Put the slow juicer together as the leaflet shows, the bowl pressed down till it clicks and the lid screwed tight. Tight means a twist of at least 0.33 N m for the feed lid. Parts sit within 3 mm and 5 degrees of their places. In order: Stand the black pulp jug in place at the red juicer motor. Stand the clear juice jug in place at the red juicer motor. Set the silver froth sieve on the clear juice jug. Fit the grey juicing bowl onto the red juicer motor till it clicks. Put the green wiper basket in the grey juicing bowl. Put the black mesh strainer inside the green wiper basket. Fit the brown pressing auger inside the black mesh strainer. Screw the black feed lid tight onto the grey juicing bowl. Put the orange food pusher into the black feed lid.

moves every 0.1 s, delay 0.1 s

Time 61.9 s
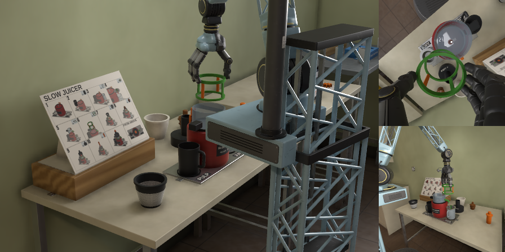C520 R521653805499600501405500469114t500429676i530560678m500566678r470560678e560503728

R496500461
R497500473
R498500483
R499500492
hold
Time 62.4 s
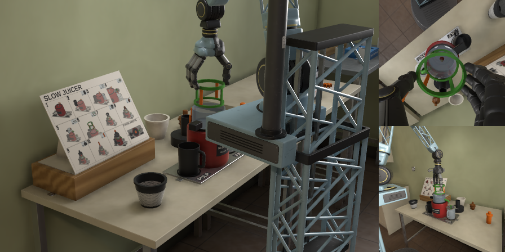C520 R520653788500600500405500469114t500429676i530560678m500566678r470560678e561500719

hold
hold
hold
R500502500
R499505500
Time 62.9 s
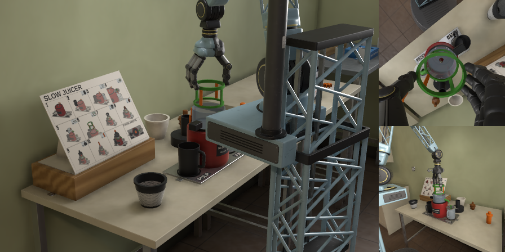C520 R520653788499600500405499469114t500429676i530560678m500566678r470560678e561500720

R499511500500501499500
R500517500501501499500
R500523500
R500526500
R500528500
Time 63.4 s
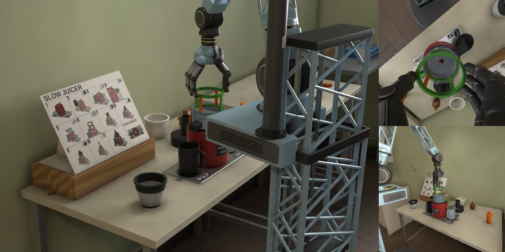C520 R520661788500600500405501470114t500429676i530560678m500566678r470560678e558502725

R500527500
R500522499
R501516499
R501509500
R500505500
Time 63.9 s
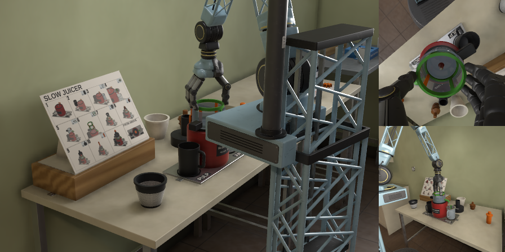C520 R520673788500600500405501470114t500429676i530560678m500566678r470560678e553506735

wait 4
Rt500508501i500497500m500493501r500497500
R500499500t500503500i500499500m500498500r500499500
Rt500499500i500501500m500501500r500501500
hold
Rt500499500i500501500m500501500r500501500
Ri500501500m500501500r500501500
Rt500497500i500503500m500503500r500503500
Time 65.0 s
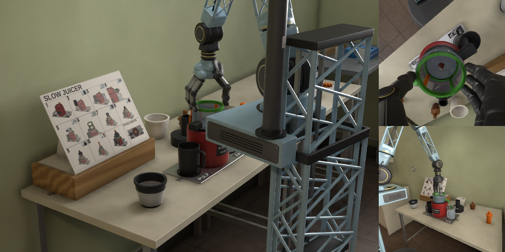C520 R519674788500600500405500470118t500427676i530561678m500568678r470561678e552507736

Rt500494500i500509500m500506500r500509500
Ri500512500m500507500r500512500
Rt500498500m500505500
Rt500501500m500501500
R500497500t500502500
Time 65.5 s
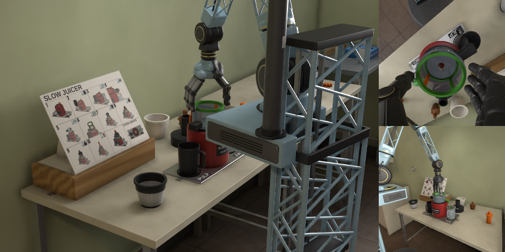C520 R519674788500600500405500470130t500422676i530572679m500575678r470573679e552507736

R500492500
R500485499
R498480497i500501500
R493477491t500499500i500502500m500501500r500502500
R486478484
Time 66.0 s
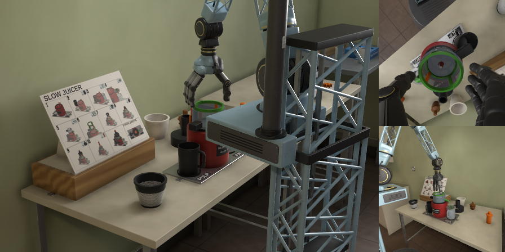C520 R519668788500600501405500470127t500423676i530573679m500574678r470574679e555504731

R478484474
R471493465m500501500
R466503458499499500500
R463510453
R464515451
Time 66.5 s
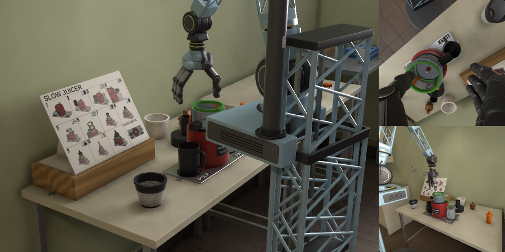C520 R504663770500600500405501469129t500423676i530575679m500575678r470575679e552501720

R466519451
R469524451
R471529452500499500500
R473530453
R476529455499499501500
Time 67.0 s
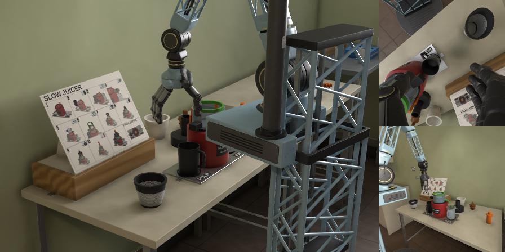C520 R489674746501600501405501469130t500422676i530575679m500575678r470575679e539504719

R478528455e465514501
R478529453e463517503
R477531451e460520503
R478531451500499501500e459522499
R482528454e461521492
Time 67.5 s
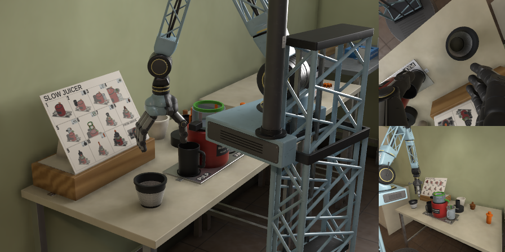C520 R475692717501600500405501468130t500422676i530575679m500575678r470575679e513516718

R486523461
R489518470
R493512480
R496507489
R499503496
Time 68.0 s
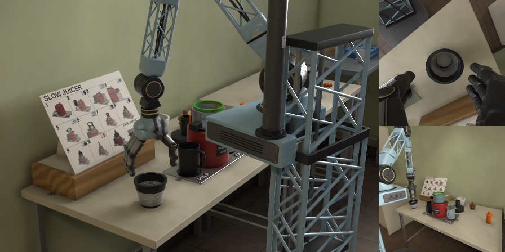C520 R468702700501600500405501468130t500422676i530575679m500575678r470575679e500522709

hold
hold
hold
hold
R499504499
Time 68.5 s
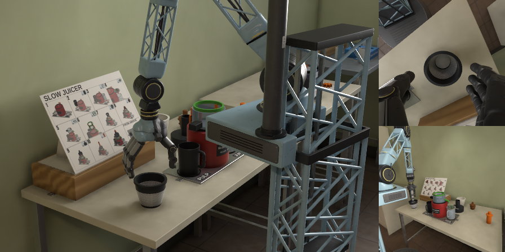C520 R468702700500600500405500468130t500422676i530575679m500575678r470575679e500523709

R498510498
R498518498
R497522498t500502500m500498500
R498519499t500506500i500496499m500495500r500496499
R499513500t500509500i500493499m500491500r500493499
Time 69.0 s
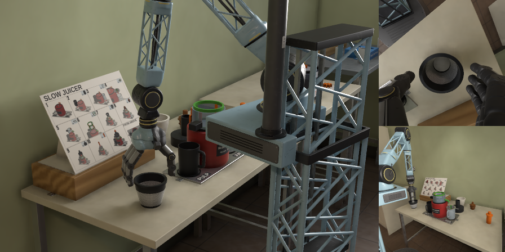C520 R467711699500600500405500468128t500423676i530575679m500574678r470575679e493528706

R501506500t500511500i500490500m500490500r500490500
Ri500490500m500489500r500490500
Rt500494500i500495500m500495500r500489500
Ri500495500m500500501r500495500
Ri500495500m500501500r500495500
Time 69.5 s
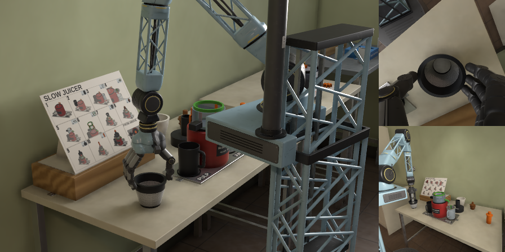C520 R467713699500600500405500468113t500428676i530563678m500565678r470561678e490531705

Rt500506500i500497500m500497500r500499500
Rt500514501i500496500m500493500r500496500
Rt500507500i500498500m500499500r500499500
Rt500504500i500499500m500498500
R500496501t500507500i500497500m500494500r500496500
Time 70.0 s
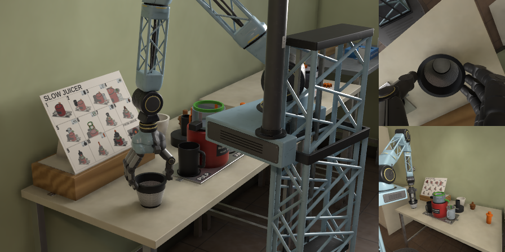C520 R467713699500600500405500468111t500430676i530558678m500565678r470558678e490531704

R501492503t500513500i500495500m500491500r500494500
R503484509t500514500i500494500m500490500r500493500
R506477517t500515500i500493500m500488500r500491500
R509468527e537476525
R512463534499500500500i500493500m500488501e545473523
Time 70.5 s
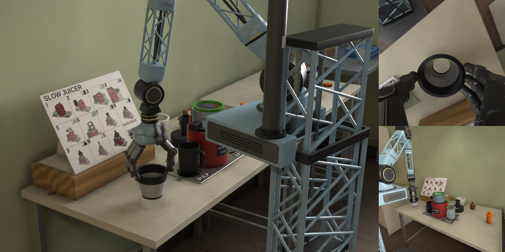C520 R469705704500600500405500467109t500432676i530557678m500564678r470557678e497525710

R516460540t500515501e550471518
R518459544e550472510
R519460545e548474500
R519461543e545478494
R520461543e546480494
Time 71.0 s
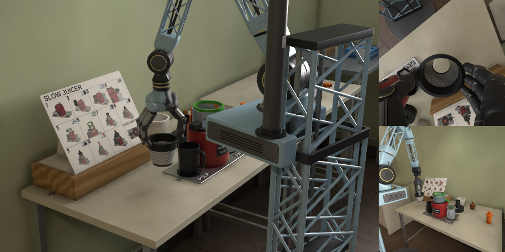C520 R478683727500600499405499468109t500432676i530556678m500563678r470557678e523510717

R522459544
R524459545
R525460544
R526461543
R527463543
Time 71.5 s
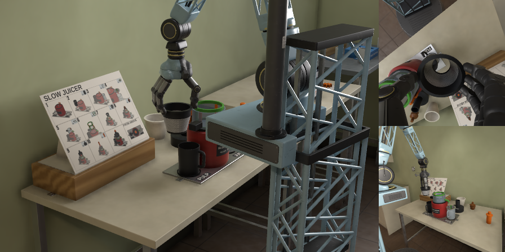C520 R492659753499600499405499467109t500432676i530556678m500563678r470557678e551500712

R530468544
R532474546500500500500
R535483546
R536490545
R533496539
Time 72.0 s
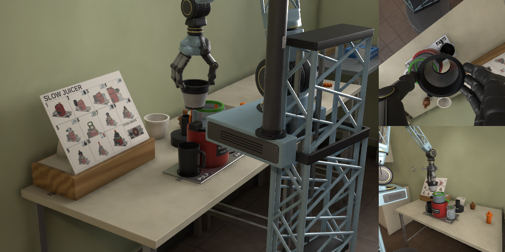C520 R508647775499600499406498467109t500432676i530556678m500563678r470557678e560498710

R527499532
R520501522
R513501514
R506501507
hold
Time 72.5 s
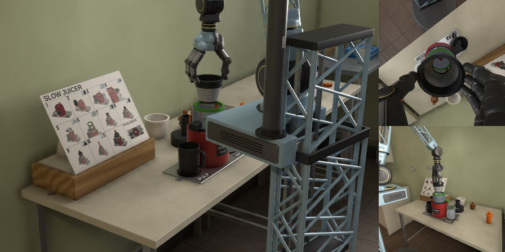C520 R519647788499600499405499467109t500432676i530556678m500563678r470557678e561499715

R500500500
hold
hold
R500501500
R500503500
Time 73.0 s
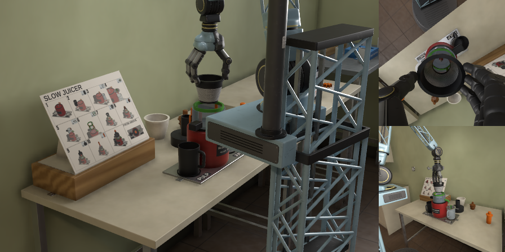C520 R520647788499600499405499467109t500432676i530556678m500563678r470557678e561499715

R500506500
R500508500
R500510499501500500500
R501512499
R501514500
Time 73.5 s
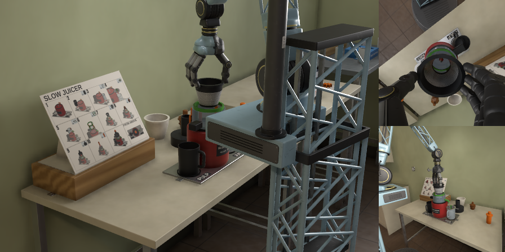C520 R520652788500600500405500467109t500432676i530556678m500563678r470557678e560500717

R500517500
R500520500
R500523499
R500524500
R500524500
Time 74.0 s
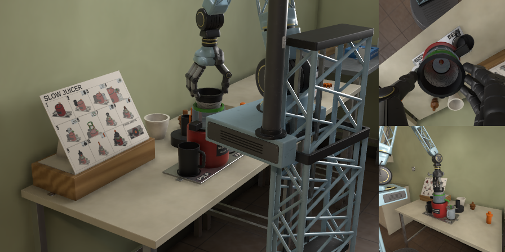C520 R520664788500600500405500467109t500432676i530556678m500563678r470557678e555503727

R500521500
R500516499
R501509499
R501504500
R500501500
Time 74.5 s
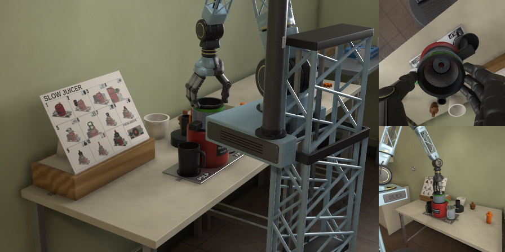C520 R520671788500600500405500467109t500432676i530556678m500563678r470557678e552506732

hold
R500500500
hold
Rt500515501i500495500m500491500r500493500
Rt500507501i500498500m500496500r500497500
R500499500t500499500i500501500m500500501r500501500
Rm500501500
Rt500499500i500501500r500501500
Ri500501500m500501500r500501500
Rt500498500i500502500m500502500r500502500
Rt500495500i500506500m500505500r500506500
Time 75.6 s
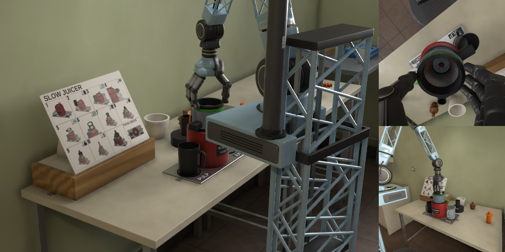C520 R520671788500600500405500467113t500429676i530558678m500566678r470559678e552506733

Rt500493500i500512500m500508500r500511500
Rt500496500i500512500m500507500r500511500
Rt500499500m500504500
Rt500502500m500500499
R500499500m500498500
R500495500
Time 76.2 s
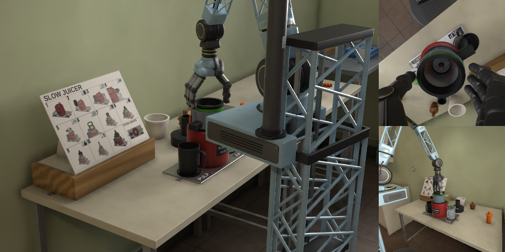C520 R520671788500600500405500467123t500426676i530571678m500573678r470571678e552506733

R500490500
R500483502
R499478505t500502500i500498500m500498500r500498500
R496477514t500506500i500495500m500495500r500495500
R493479524500499500500t500509500i500491500m500491500r500491500
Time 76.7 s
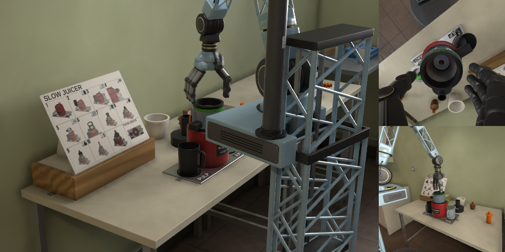C520 R520665789499600500406500467122t500426676i530571678m500571678r470571678e554503728

R491487536t500511500i500489500m500489500r500489500
R489496545t500509500i500489500m500489500r500489500
R486506553500499500500t500507500i500489500m500489500r500489500
R485514556t500505500i500489500m500489500r500489500
R485520557501498500500t500506500i500488500m500488500r500488500
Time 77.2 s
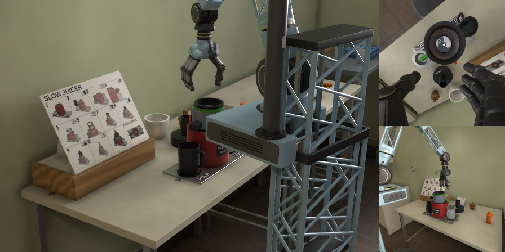C520 R513660812500600500406500466093t500439676i530555678m500555678r470555678e550510743

R486523556t500508500i500488500m500488500r500488500
R486527555501499500500t500509500i500488500m500488500r500488500e480533544
R486529554501499500500t500510500i500488500m500488500r500488500
R485531554t500510500i500488500m500488500r500488500
R487530554501499500500t500511500i500495500m500495500r500495500
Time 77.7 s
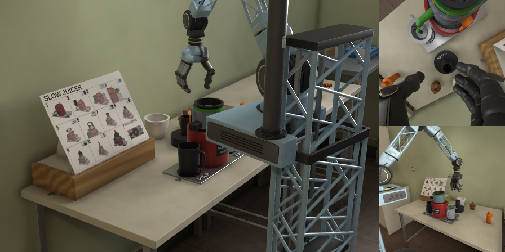C520 R505674842500600499407500463065t500449676i530538678m500538678r470537678e540529767

R487530554501498500500t500512500i500495500m500495500r500495500
R486531554t500512500r500498500
R486531554502499501500t500501500i500498500m500498500
R486530553502499501500t500503499i500496499m500496499r500497499
R487529550501499501500t500502500i500499500m500499500r500499500
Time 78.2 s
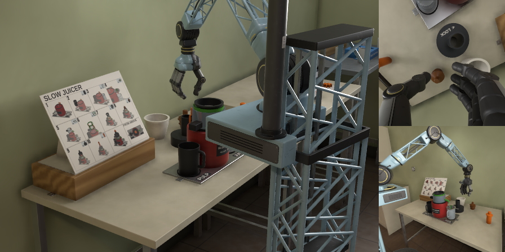C520 R498690872500600499408500461047t500461676i530531678m500531678r470531678e534556788

R487527547501499500500t500505500
R489524541i500501500m500501500r500501500
R491519533502499501500t500501500i500499500m500499500r500499500
R494513523502499501500t500505499i500497499m500497499r500497499
R497508514t500502500i500501500m500501500r500501500
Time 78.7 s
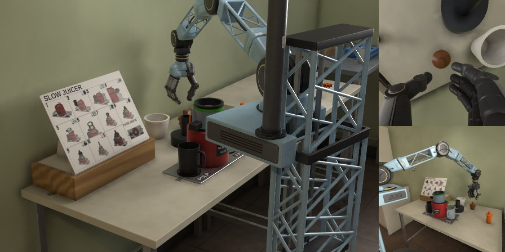C520 R492702893500600499408500460042t500465676i530530678m500530678r470530678e531581800

R498504506
R499500502
hold
R500500500
hold
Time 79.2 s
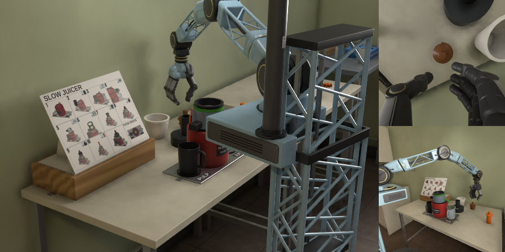C520 R492704896500600500409500460040t500467676i530531678m500531678r470531678e531583800

R502502496500500499500
R505504491
R508507484501500498500
R511510479502500496500
R509514480
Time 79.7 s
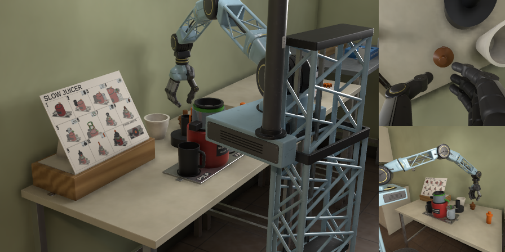C520 R494706891502600501408503460041t500467676i530531678m500531678r470531678e530577798

R507517486500499497500t500501500i500499500m500499500r500499500
R505516494500500498500t500504500i500496500m500496500r500496500
R501512497e494505500
R500505499t500504500i500496500m500496500r500496500e496503499
Rt500504500i500496500m500496500r500496500
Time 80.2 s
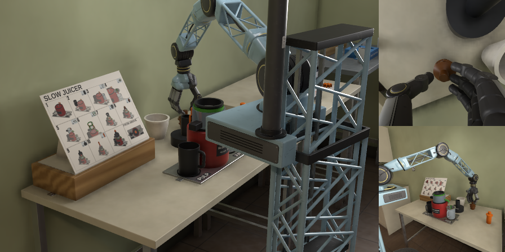C520 R497714886506600502409506460035t500470675i530528678m500528678r470528678e528577797

Rt500504500i500496500m500496500r500496500
Rt500504500i500496500m500496500r500496500
Rt500504500i500496500m500501500r500496500
R500500500t500504500i500496500r500496500
Rt500504500i500496500r500496500
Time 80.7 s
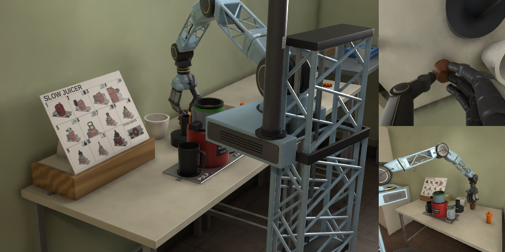C520 R497714886506600502409506460027t500475675i530522678m500525678r470522678e528578797

Rt500504500i500496500r500496500
Rt500504500i500496500r500496500
Rt500504500i500496500r500496500
Rt500504500i500496500r500496500
Rt500499500i500496500r500496500
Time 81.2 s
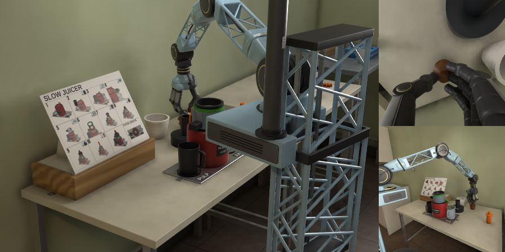C520 R497714886506600502409506460023t500480675i530516678m500527678r470517678e528578797

Ri500496500r500496500
Ri500496500r500496500
Ri500496500r500496500
Ri500496500r500496500
Ri500496500r500496500
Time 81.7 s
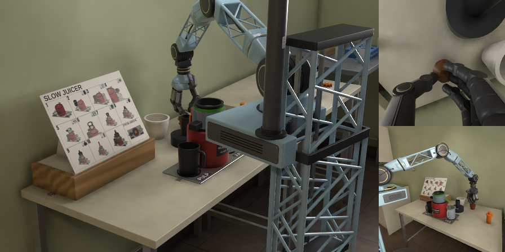C520 R497714886506600502409506460024t500479676i530511678m500527678r470512678e528578797

Rt500502500i500499500m500499500r500499500
Rt500508498i500498499m500496499r500498499
Rt500513495i500496497m500493498r500496497
Rt500513495i500495497m500493498r500495497
R500499500i500495498m500491497r500495498
